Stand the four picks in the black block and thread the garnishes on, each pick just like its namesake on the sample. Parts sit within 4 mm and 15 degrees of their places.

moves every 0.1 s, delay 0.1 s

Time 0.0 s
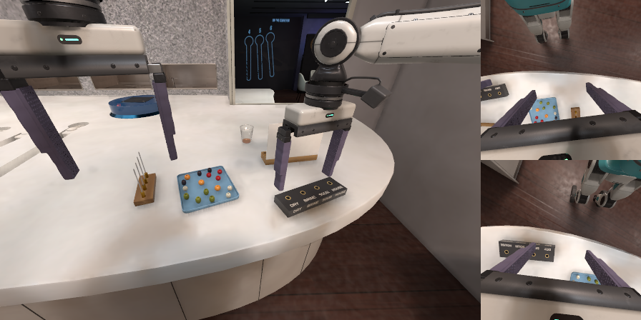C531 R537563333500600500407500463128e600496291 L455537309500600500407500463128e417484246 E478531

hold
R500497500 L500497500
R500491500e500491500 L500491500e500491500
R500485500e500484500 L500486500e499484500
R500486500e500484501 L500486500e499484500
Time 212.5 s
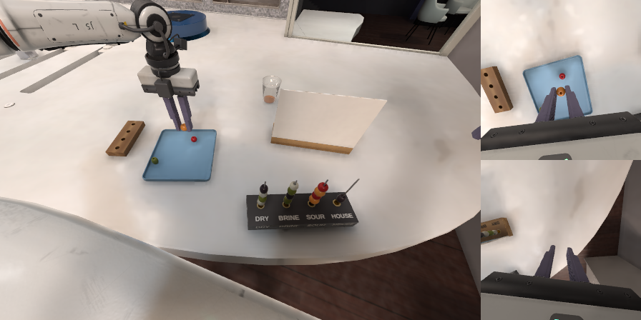C550 R637568321500600500583500444030e612509250 L462588354499600501599501484023e401514312 E520551

L547488474500505499500
L547488475500506499500
L547487475500506499500
L547487474499505500500e533485508
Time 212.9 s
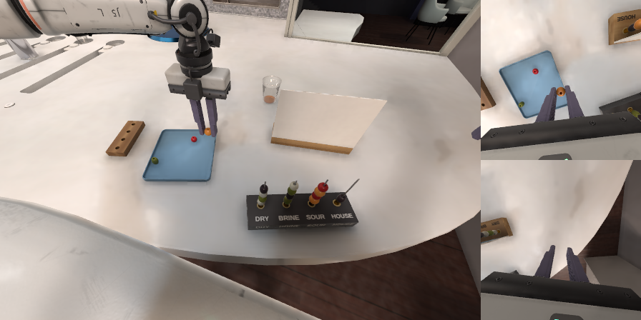C550 R638568321500600500583500444030e612509250 L483583343500600501597501476023e413509316 E520551

L546487474499505500500e536485507
L547487475500505499500e537487505
L547488475500506499500
L547488474500506499500
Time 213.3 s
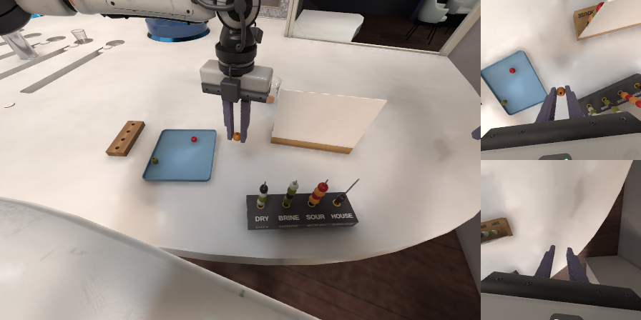C550 R638568321500600500583500444030e612509250 L503577331499600501595501468023e429503318 E520551

L547487474500505499500
L547487474499505500500
L546488475500506500500
L546489475500506499500
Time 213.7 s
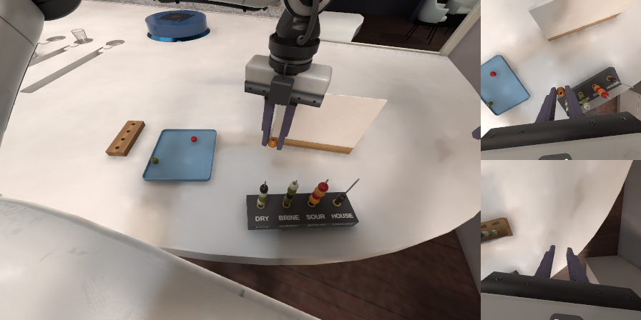C550 R638568321500600500583500444030e612509250 L523572320499600500592501460023e449499317 E520551

L547489475500505499500
L548491474500505499500
L548494474500506499500e546497483
L546495475500506499500
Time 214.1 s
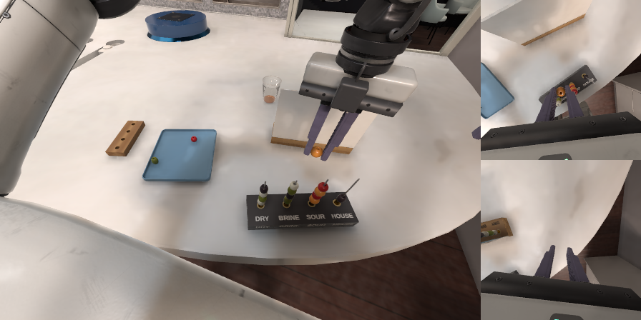C550 R638568321500600500583500444030e612509250 L544568308499600500588501453023e469499311 E520551

L540496478500504499500
L533497482500503499500
L523498488500503499500
L513499493
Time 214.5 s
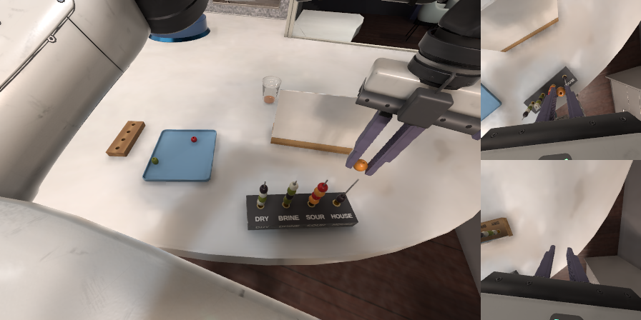C550 R637569321500600500583500444030e612509250 L558567300500600500585500448023e483500303 E520551

L506499497
hold
hold
hold
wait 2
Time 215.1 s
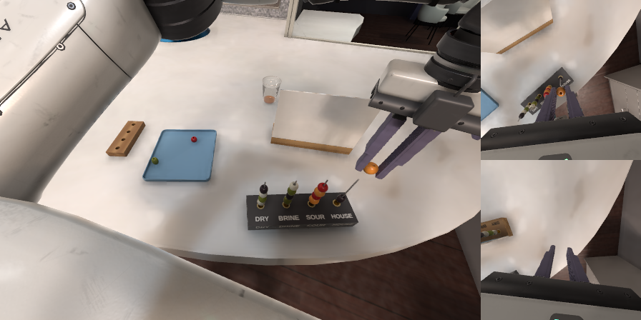C550 R638569321500600500583500444030e612509250 L560566299500600500585500447023e484500303 E520551

hold
L500505501
L500511502
L501516502
L501517502
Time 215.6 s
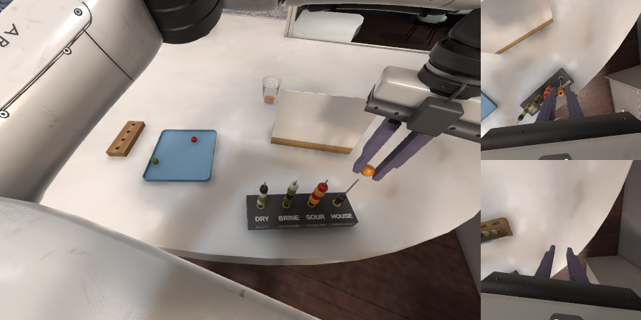C550 R638569321500600500583500444030e612509250 L560570300500600500585500448023e485502303 E520551

L500515500
L500512500
L500514500
L500519500
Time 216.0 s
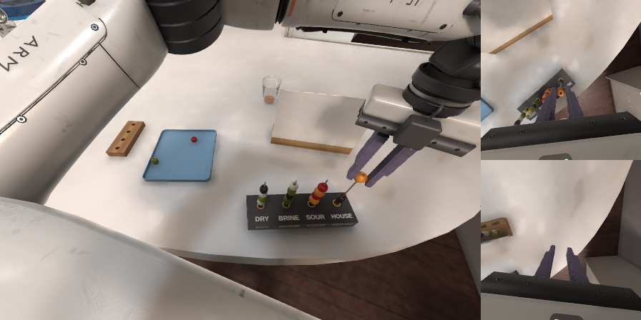C550 R638569321500600500583500444030e612509250 L560577300500600500585500448023e485505305 E520551

L500524500
L500527500
L500525500
L500521500
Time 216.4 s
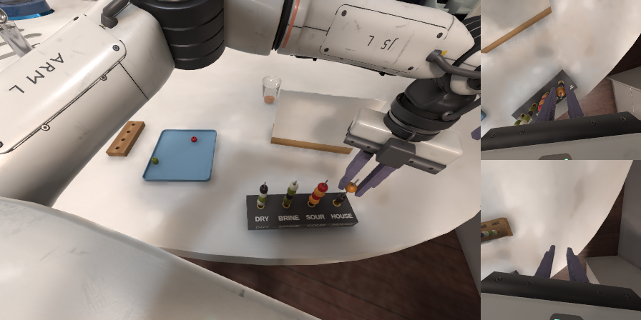C550 R638569321500600500583500444030e612509250 L560588300500600500585500447023e486510306 E520551

L500515500
L500510500
L500505500
hold
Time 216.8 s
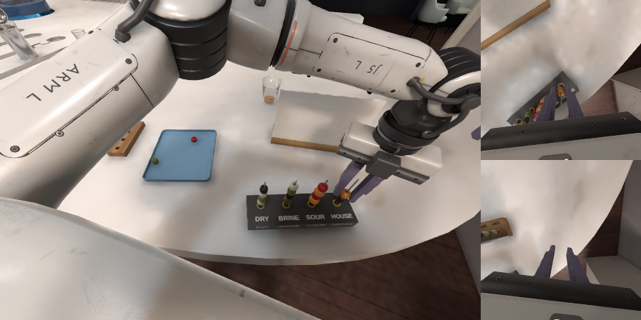C550 R638569321500600500583500444030e612509250 L560593300500600500585500447023e486512307 E520551

L500500500500500501500
hold
hold
L500499500500500500511
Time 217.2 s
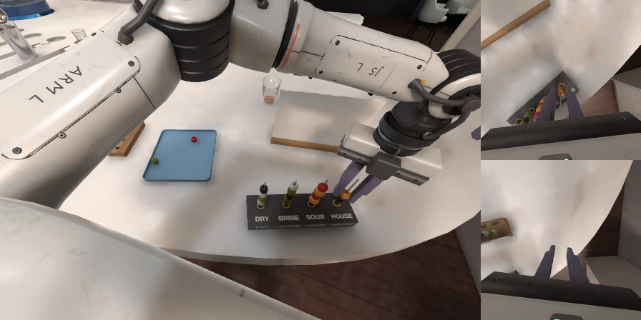C550 R638569321500600500583500444030e612509250 L560593300499600500585501447023e487512307 E520551

hold
hold
hold
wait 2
L500494501500500500497
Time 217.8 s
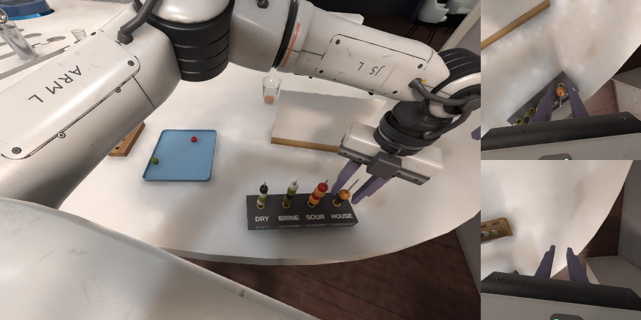C550 R638569321500600500583500444030e612509250 L560592300499600500585500447034e487512306 E520551

L500486501
L499473500500502500500
L499463500500505500500
L499461500500506500500
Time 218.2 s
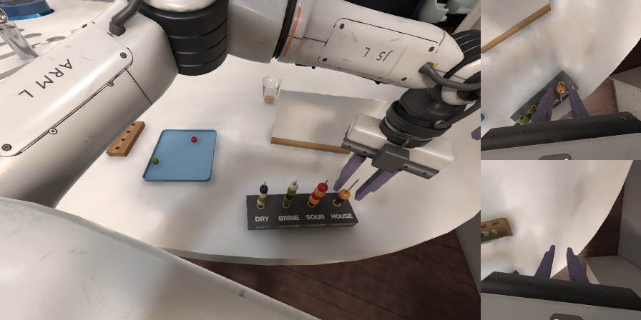C550 R638569321500600500583500444030e612509250 L560584300500600500584500446031e485507305 E520551

L496465501500507500500
L484473504500508500500
L471481508500508500500
L459491512500509500500
